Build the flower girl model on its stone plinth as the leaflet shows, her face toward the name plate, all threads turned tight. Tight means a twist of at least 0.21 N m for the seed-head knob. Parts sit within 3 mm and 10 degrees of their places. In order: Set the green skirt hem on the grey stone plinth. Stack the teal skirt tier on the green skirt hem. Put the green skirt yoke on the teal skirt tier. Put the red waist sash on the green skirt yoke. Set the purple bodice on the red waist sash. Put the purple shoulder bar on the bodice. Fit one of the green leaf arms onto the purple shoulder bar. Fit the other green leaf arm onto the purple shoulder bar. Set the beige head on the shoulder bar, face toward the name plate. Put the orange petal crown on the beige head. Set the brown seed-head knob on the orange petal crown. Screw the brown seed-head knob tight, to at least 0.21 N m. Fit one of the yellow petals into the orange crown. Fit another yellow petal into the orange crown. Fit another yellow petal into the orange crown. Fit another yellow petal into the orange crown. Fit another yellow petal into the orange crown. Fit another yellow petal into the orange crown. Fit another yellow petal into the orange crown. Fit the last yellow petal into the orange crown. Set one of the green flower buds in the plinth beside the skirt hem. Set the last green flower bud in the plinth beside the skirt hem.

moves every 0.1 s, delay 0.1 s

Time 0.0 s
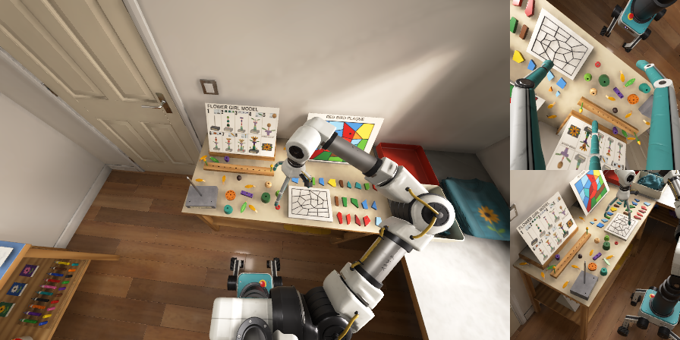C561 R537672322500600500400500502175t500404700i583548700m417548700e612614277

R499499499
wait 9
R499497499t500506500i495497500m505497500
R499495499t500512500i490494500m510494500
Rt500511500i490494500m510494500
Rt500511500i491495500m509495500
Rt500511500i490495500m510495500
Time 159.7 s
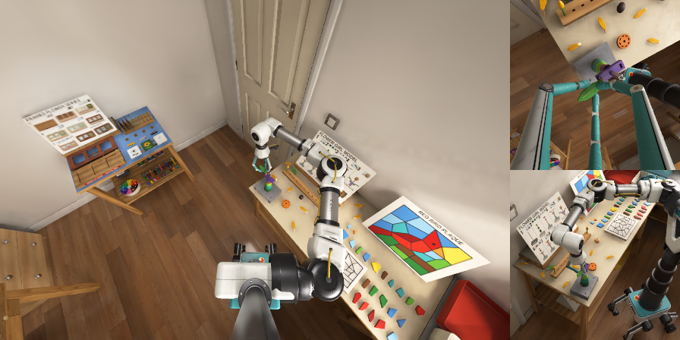C561 R517729375510598486469489406018t500482699i508504697m484510700e579652331

R499502499i500501500m506490497
R499501499
hold
hold
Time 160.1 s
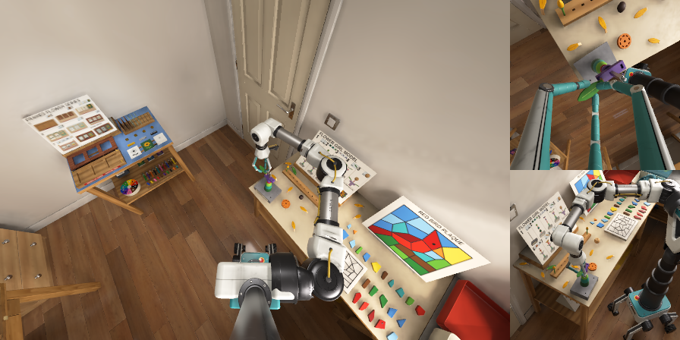C561 R517730375510598486469489406018t500482699i508505697m484510700e579653331

hold
R498501498501499500500
R498503498
R499503498
R499501499501500500500
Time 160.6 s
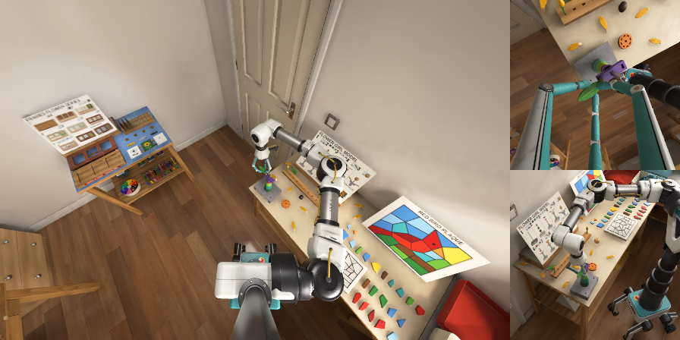C561 R517731375510599486470490405018t500482699i508505697m484510700e580653331

hold
hold
hold
R499500499
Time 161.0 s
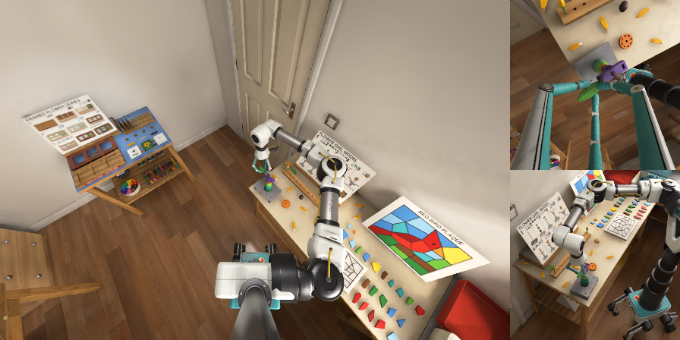C561 R517731375510599487470491405018t500482699i508505697m484510700e580653331

R500502499499501500500
hold
hold
hold
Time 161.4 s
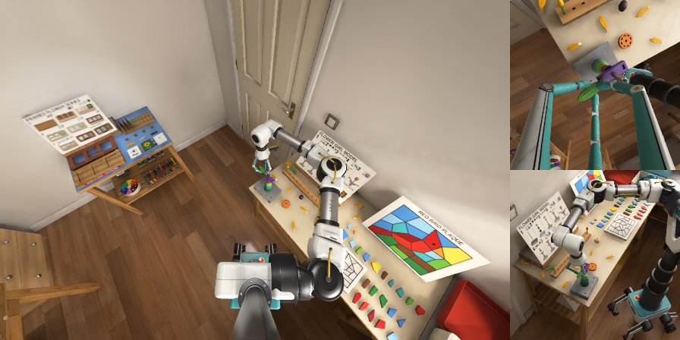C561 R517732375510599486469490406018t500482699i508505697m484510700e580654330

hold
R498500498
R498501498
R498501499500499500500
R499501499
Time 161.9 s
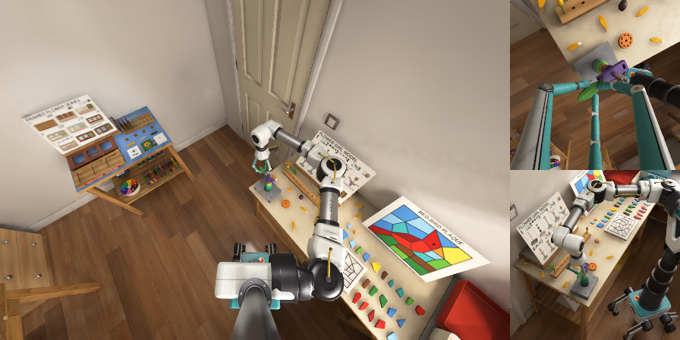C561 R517732375510599486469490405018t500482699i508505696m484510700e580654331

hold
hold
hold
Rt500497500m497502500
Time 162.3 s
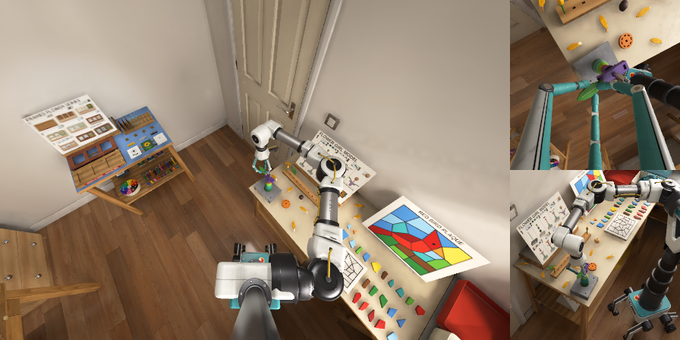C561 R517733375510599486470490405018t500482699i508505696m484510700e580654331

Rt500498499m498501499
Rt500498499m498501499
Rt500497500m497502500
Rm498501501
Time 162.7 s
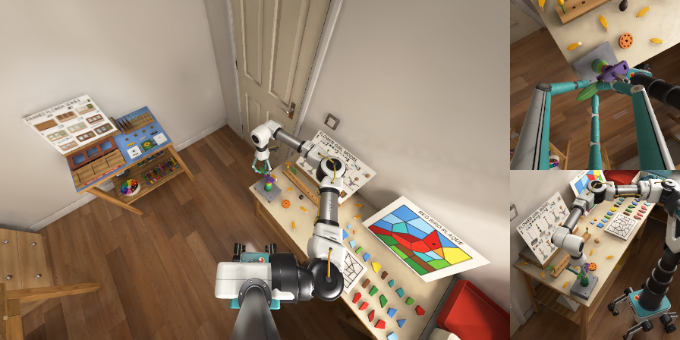C561 R517733375510598486470490405022t500479698i507505696m481511699e580654331

Rt500499501
hold
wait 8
R499489499
R500481499501502500500
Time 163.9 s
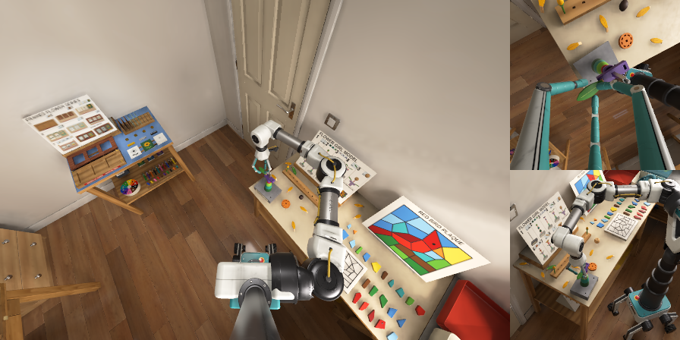C561 R517733375510599486470490405024t500477699i508505697m479512700e580654331

R506475502505509501500t500499500
R516478507508518501500
R533488517511526502500t500499500
R547500525513531503500t500499500
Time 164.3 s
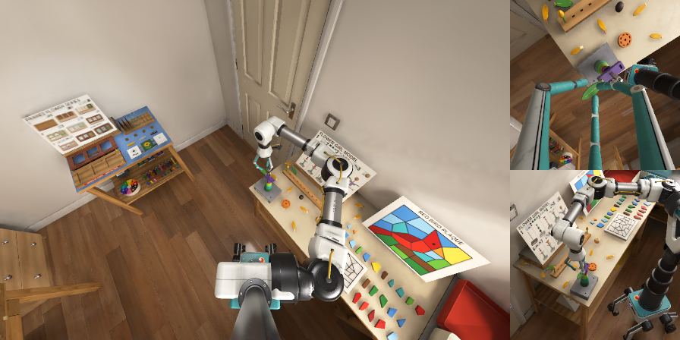C561 R521726377508599491457495410025t500477699i508505697m479512700e584651329

R555512530513532504500
R558520532513532505500m499500500
R557526532512530506500
R555531531511529507500
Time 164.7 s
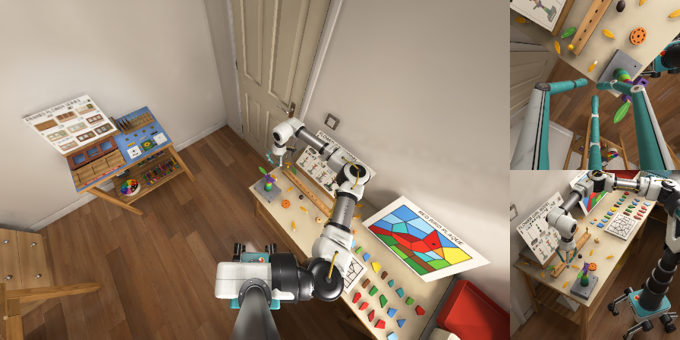C561 R539730389501600505426505433026t500476699i508505697m479512700e599652323

R553535529510529508500
R551539528510528508500
R548543527510528509500
R545547525510528510500e519527482
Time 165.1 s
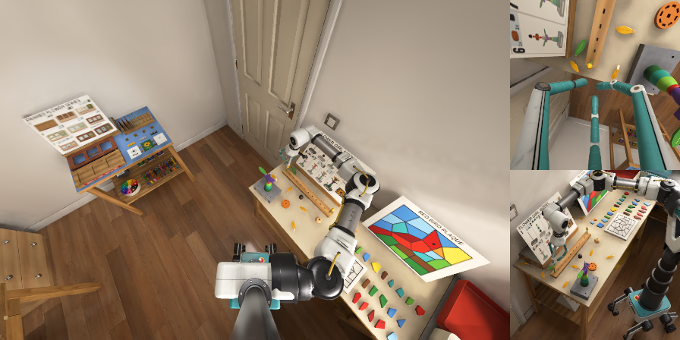C561 R558743401496598518407502464026t500476699i508505697m479512700e609660315

R541552522510529511500e515529484
R537555518509528512500e511531486
R527554512508525512500
R518547508507521511500
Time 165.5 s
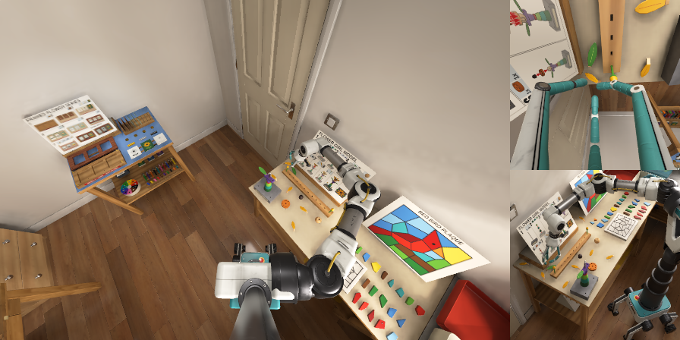C561 R572763410491595530400491498026t500476699i508505697m479512700e615670310

R508535503505515508500
R503522501504510505500
R500510499
R499503498501502501500
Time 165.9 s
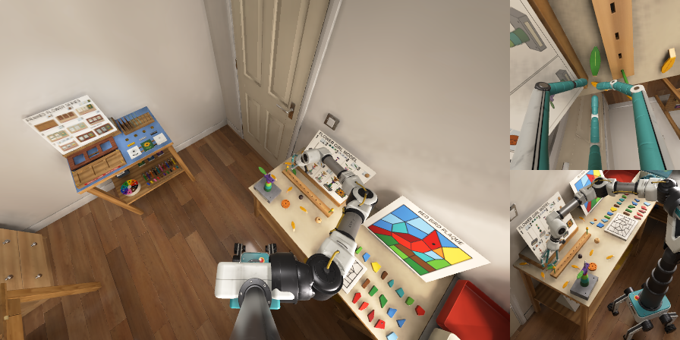C561 R575775412488592538403481515026t500476699i508505697m479512700e616678307

hold
hold
hold
Rt500505500i509504503m505498500
hold
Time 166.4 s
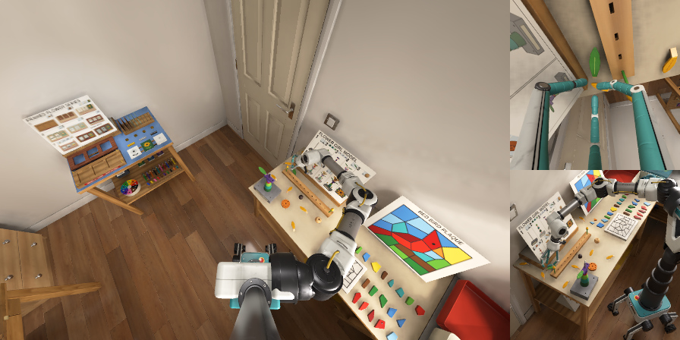C561 R575775412488592538403480516026t500476699i508506697m479512700e616679306

Rt500501499i504502501m503499499
Rt500501500i502501500m501499499
Rm500499500
hold
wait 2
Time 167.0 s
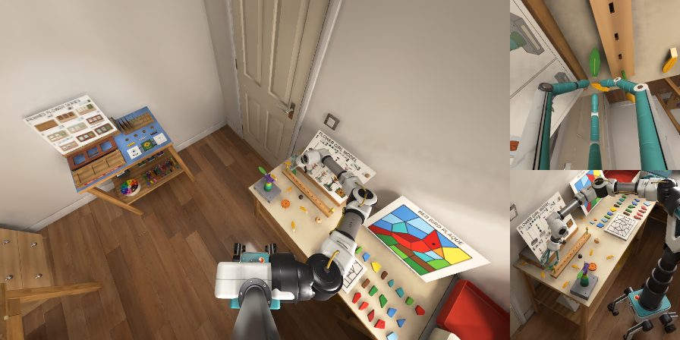C561 R575775412488592538403480516026t500481699i516509699m483509699e616679306

R499512500500501500500
R499525500
R499528499
R498521499
R499510499
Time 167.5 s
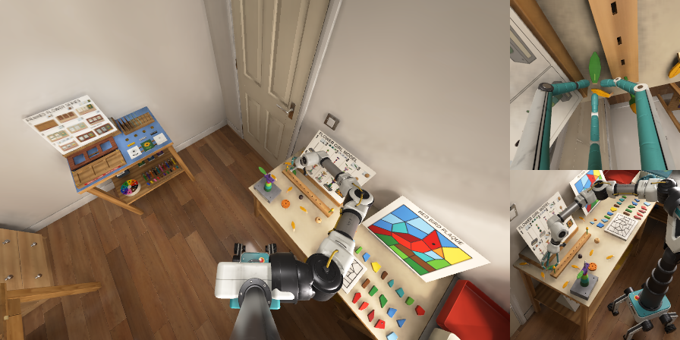C561 R575782412488592538403480517026t500481699i517509699m483509700e614682307

hold
hold
Rt500502501i499499501m503499500
Rt500504501i497498501m505498500
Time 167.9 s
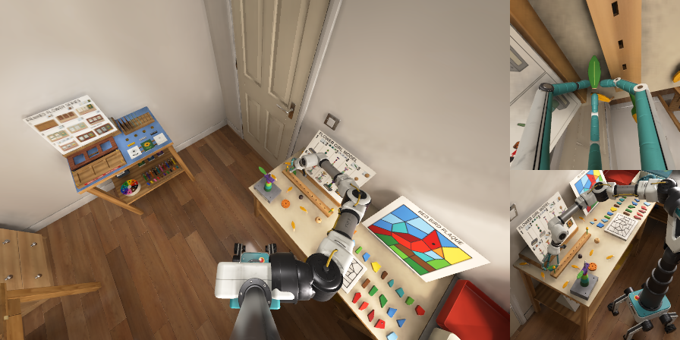C561 R575785413488592538403480517024t500482699i516509699m483509700e613684308

Rt500504500
Rt500501500i500499500m501500500
Rt500505498i495496498m504497498
Rt500506498i493495497m506496498
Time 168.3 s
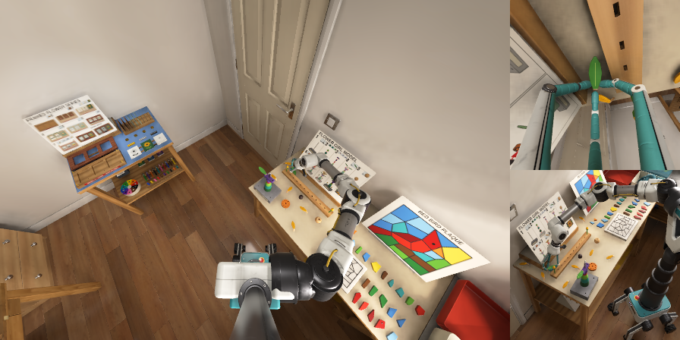C561 R575785412488592538403480517017t500486700i514508700m488508699e613684308

Rt500504499i495496498m503498499
Rm501499500
Rt500504499
hold
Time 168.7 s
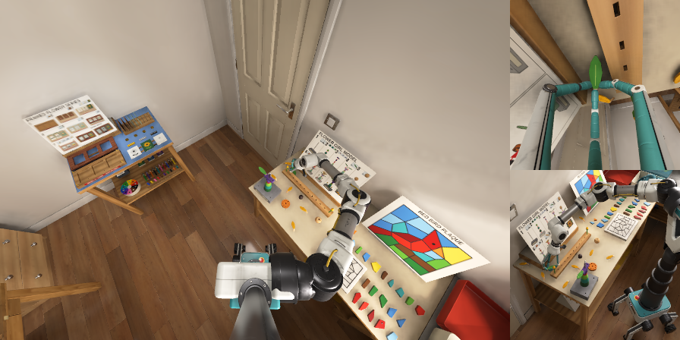C561 R575785412488592538403480517011t500487699i512508699m492505698e613684307

hold
hold
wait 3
R499491498500498500500t500503499i497495499m501500500
R498483495499494499500
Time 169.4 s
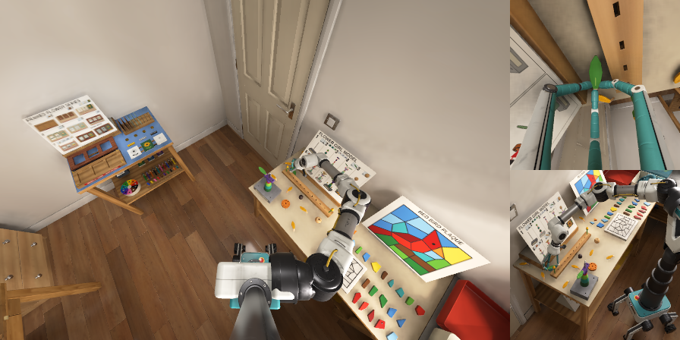C561 R575785412488592538403480517011t500488699i512508699m492504698e613684307

R497475485498487499500
R494471472496480498500
R492474459496476498500
R490478451496475499500
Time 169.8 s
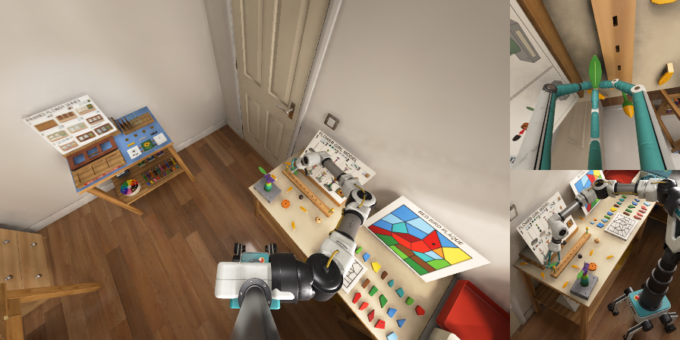C561 R574779408484593534402482504011t500488699i512508699m492505698e617680305

R489486446497476500500
R489490445497476500500t500504499i495494498
R489495444498477501500t500505499i493493497m503498499
R489499444498477501500t500506499e519497474
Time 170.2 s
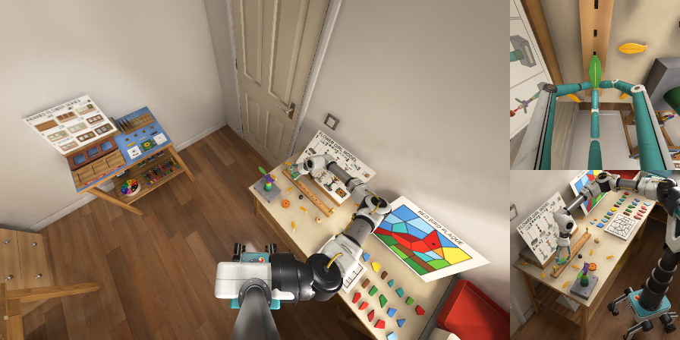C561 R570773389477594525405483475011t500488699i512508699m492505698e626677296

R489503444498477502500t500507498i492492497m504498499e517498475
R488507444498476502500t500504499i496495499m501500500e515500476
R489513447499475503500i498496499m499501500e513504476
R490519451500475504500t500503499e509508480
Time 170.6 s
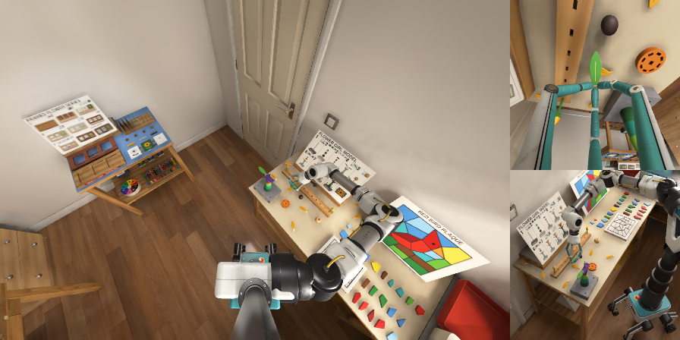C561 R566774369469594516416481450005t500490699i509506699m496503697e633676287

R493522463500478504500t500502499i498497499m498501501
R495521476501482504500i499497499m497501501
R497517488500488503500t500501500m497501501
R498513494i499498500m498501501
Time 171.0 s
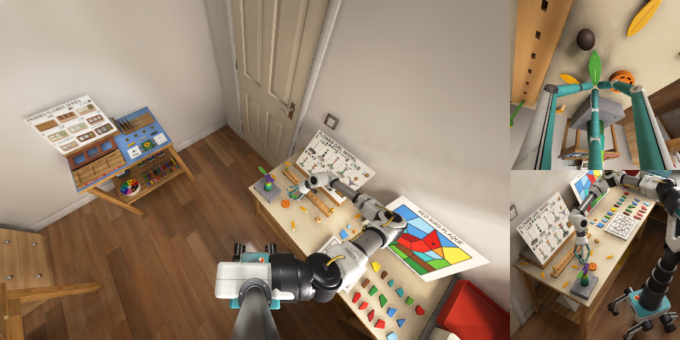C561 R563781355462592506434478428007t500489699i510506699m493504698e635679282

R499507498500497500500t500503499i496496498m502499499
R499503499
Ri497497499m502499500
hold
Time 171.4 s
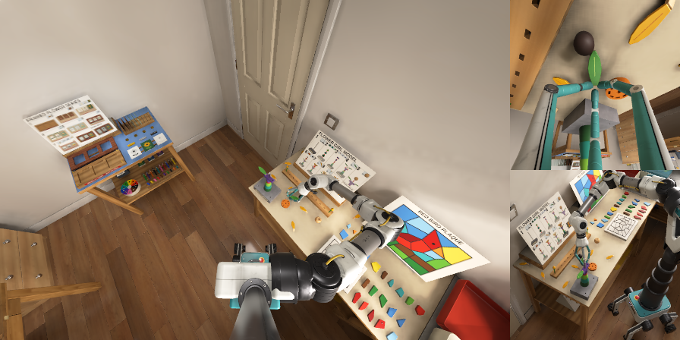C561 R563785353461592504439477424007t500489699i510506699m493504698e634681282

Rt500504499i496496499m501500500
Rt500502500i497497499m500500499
Rt500501500i499499500m499500500
Rt500499500i501500500
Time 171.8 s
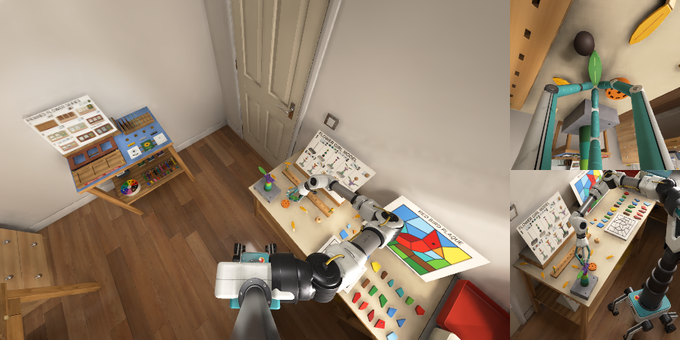C561 R563785353461592504439477424006t500490699i510506699m494503698e634681282

Rt500499500i501501500m498501501
Rt500498499i502501499m498501500
Rt500497500i502501500m497502500
Rt500494500i505502500m494504500
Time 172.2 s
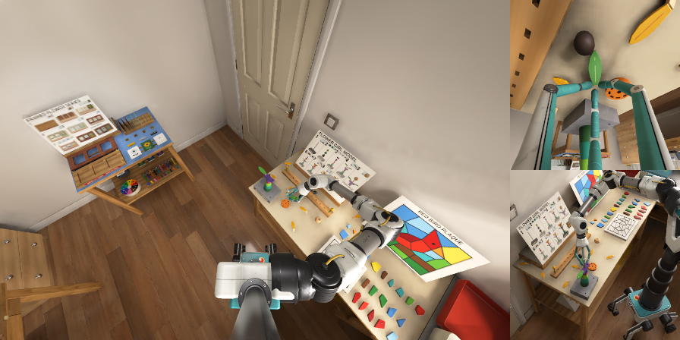C561 R563785353461592504439477424010t500488699i511507699m492504698e634681282

Rt500489500i510505500m489507501
Rt500489500i509505500m488507501
hold
hold
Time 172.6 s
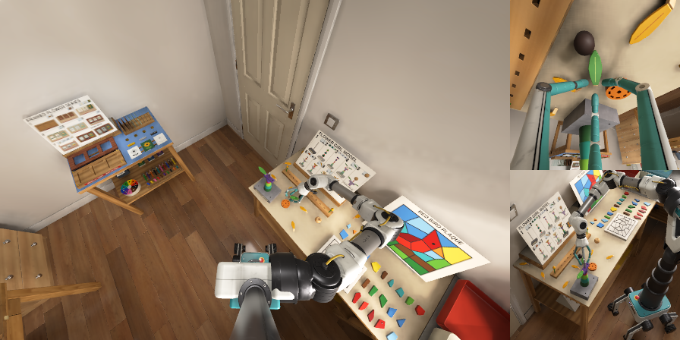C561 R563785353461592504439477424034t500476699i521512699m481511699e634681282

hold
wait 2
R499497499
R499491499500502500500
R499485499498506501500
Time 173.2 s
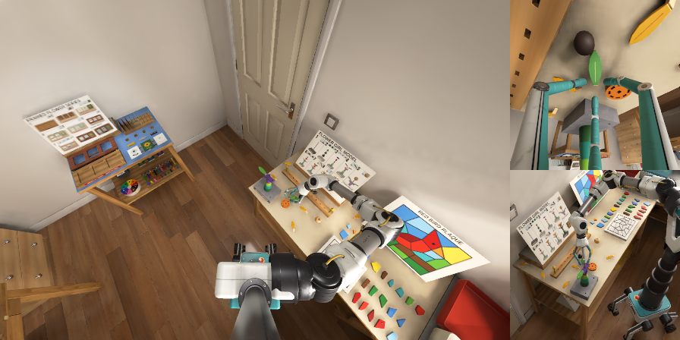C561 R563785353461592504439477425039t500474699i522513699m477513699e634681282

R501485498493518503500
R503488497487531505500
R505491495483540507500
R506491494481543508500
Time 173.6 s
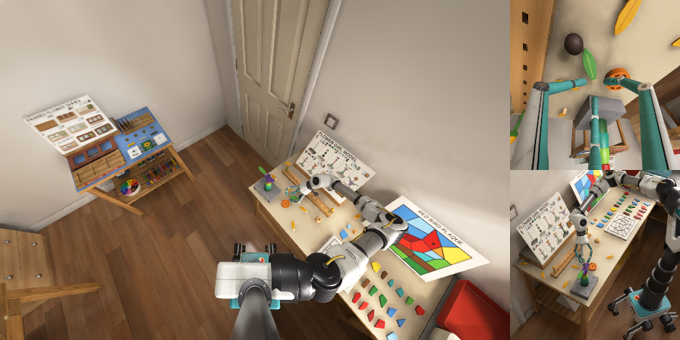C561 R563780353458591505423468445039t500474699i522513699m477513699e635679280

R507492493480544508500
R508492494480544508500
R508493493479543508500
R509493493478542509500
